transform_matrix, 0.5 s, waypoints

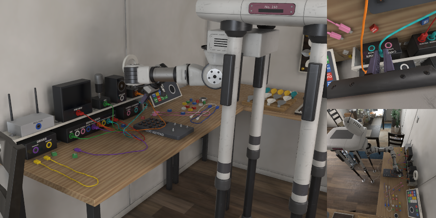R 805 -263 113, 56 4 -83, -6 100 0, 11. Base. Camera -345 1243 665, 53 -79 -30, -83 -56 1
matrix: -0.826 -0.062 0.560 0.805 -0.052 0.998 0.035 -0.263 -0.561 0.000 -0.827 0.113; gripper: 0.011
base: 0.000 0.000 0.000

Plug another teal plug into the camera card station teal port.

matrix: -0.826 0.008 0.563 0.836 0.003 1.000 -0.009 -0.293 -0.563 -0.006 -0.826 0.056; gripper: 0.000
